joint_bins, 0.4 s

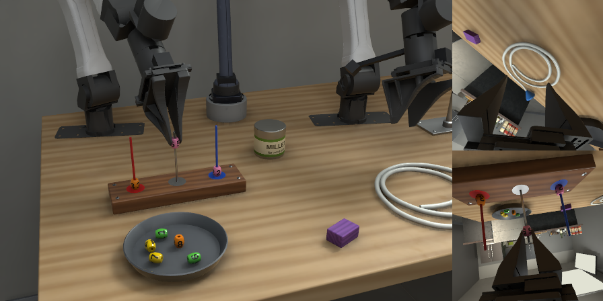R joints 34 -20 138 8 101 7, 359 -128 912, 76 29 -58, -36 93 0, 15. L joints -9 -25 131 42 85 35, 323 300 910, 54 -1 -84, -56 74 -37, 75. Camera 1150 -116 1277, -89 9 -45, 10 99 -1

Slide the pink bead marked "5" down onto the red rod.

106 114 96 174 110 115 38 128 128 128 128 128 128 255
